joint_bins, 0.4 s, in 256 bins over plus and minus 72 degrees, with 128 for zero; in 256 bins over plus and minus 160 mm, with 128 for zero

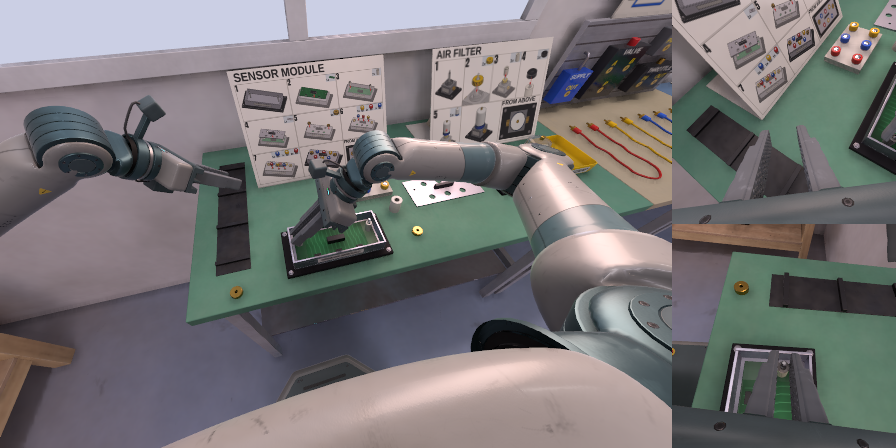R joints 65 43 -72 133 -104 63 1, 454 -22 903, 6 63 -78, 99 -10 0, 15. L joints 69 47 -61 127 -111 72 26, 590 101 988, 42 -51 -75, -77 -64 0, 34. Torso joints 656. Camera 126 -20 1373, 57 -17 -80, -28 -96 0

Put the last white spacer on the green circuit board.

128 128 128 128 128 128 128 59 128 128 128 128 128 128 128 67 128
